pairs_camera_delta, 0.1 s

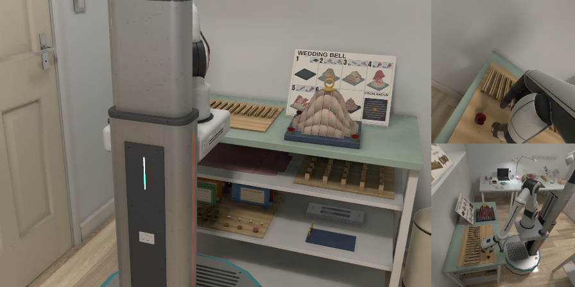R -163 -197 2028, 1 93 38, 44 -34 83, 20, tips 21 37 176, 22 96 178, 9 62 105, -14 57 93, -30 55 84. Base. Camera 1372, 2 -94 -35

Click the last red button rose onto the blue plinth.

position x=-24 y=+6 z=+5 rotation rx=-0.1 ry=-6.3 rz=-1.3 grip=-1 thumb thumb_x=+0 thumb_y=+0 thumb_z=+0 index index_x=+0 index_y=-1 index_z=+0 middle middle_x=+0 middle_y=+0 middle_z=+0 ring ring_x=+0 ring_y=+0 ring_z=-1 little little_x=+0 little_y=+0 little_z=+0 | base forward=+0 left=+0 turn_left=+0.0
